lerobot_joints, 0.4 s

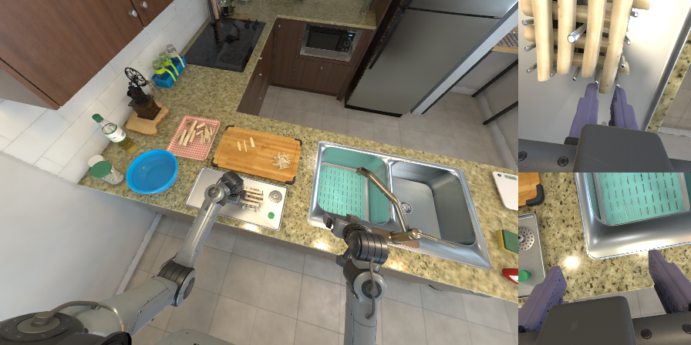R joints -14 4 -5 131 1 -87 5, 429 -231 1161, 50 0 -87, 0 -100 0, 94. L joints 7 -1 -3 84 -26 -91 -61, 464 187 979, 0 0 -100, -100 1 0, 18. Torso joints 781. Base. Head 15 63. Camera 221 16 1814, 44 12 -89, 26 -97 0
{"right_j1.pos": -13.7, "right_j2.pos": 4.5, "right_j3.pos": -4.8, "right_j4.pos": 130.7, "right_j5.pos": 1.3, "right_j6.pos": -86.9, "right_j7.pos": 5.1, "right_grip.pos": 100, "left_j1.pos": 7.0, "left_j2.pos": -0.9, "left_j3.pos": -2.8, "left_j4.pos": 84.2, "left_j5.pos": -26.4, "left_j6.pos": -91.2, "left_j7.pos": -61.3, "left_grip.pos": 19, "t1.pos": 781.3, "forward.pos": 0.0, "left.pos": 0.0, "turn_left.pos": 0.0, "pan.pos": 14.9, "tilt.pos": 62.9}

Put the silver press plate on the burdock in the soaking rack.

{"right_j1.pos": -13.7, "right_j2.pos": 4.5, "right_j3.pos": -4.8, "right_j4.pos": 130.7, "right_j5.pos": 1.3, "right_j6.pos": -86.9, "right_j7.pos": 5.2, "right_grip.pos": 100, "left_j1.pos": 10.0, "left_j2.pos": -4.0, "left_j3.pos": -5.8, "left_j4.pos": 88.5, "left_j5.pos": -16.7, "left_j6.pos": -99.5, "left_j7.pos": -45.1, "left_grip.pos": 19, "t1.pos": 781.2, "forward.pos": 0.0, "left.pos": 0.1, "turn_left.pos": 0.0, "pan.pos": 14.9, "tilt.pos": 62.9}
